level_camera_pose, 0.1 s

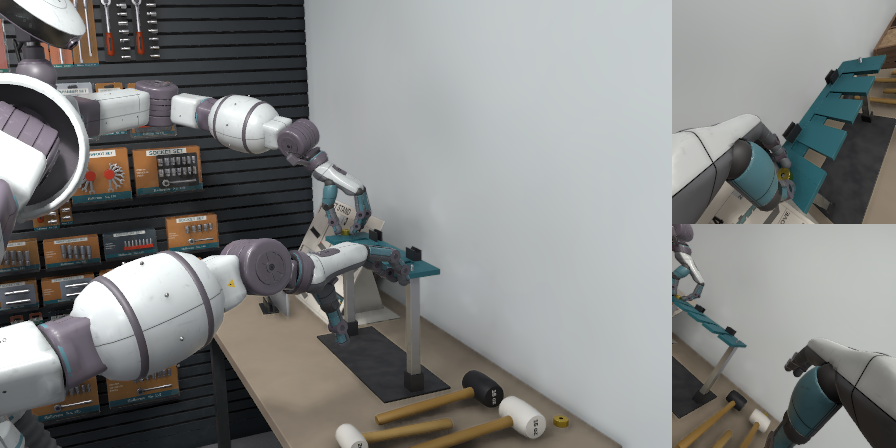R 40 391 1124, 46 82 34, 66 -57 49, 119, tips 21 -14 152, 30 130 154, 6 130 155. L 10 401 1755, -1 100 1, -99 -1 13, 17, tips 22 -39 153, 30 -77 154, 5 -77 154. Base. Camera 693, -1 22 98, 100 4 0
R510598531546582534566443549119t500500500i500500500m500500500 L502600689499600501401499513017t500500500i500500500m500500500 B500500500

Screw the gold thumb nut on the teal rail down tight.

L503600689499600500408499539003t501488496i499508498m500504499
